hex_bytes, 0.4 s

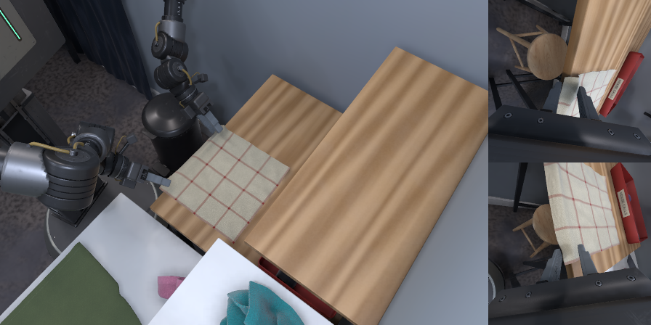R -259 1025 483, 76 65 -4, 57 -70 -44, 32. L -117 1027 663, 55 72 -43, 57 -70 -44, 31. Base. Camera 1842, -2 88 47, 100 3 0

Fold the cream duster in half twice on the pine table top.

8007FB8018057FC7F8C4A8058087F9800800800C5B800800800
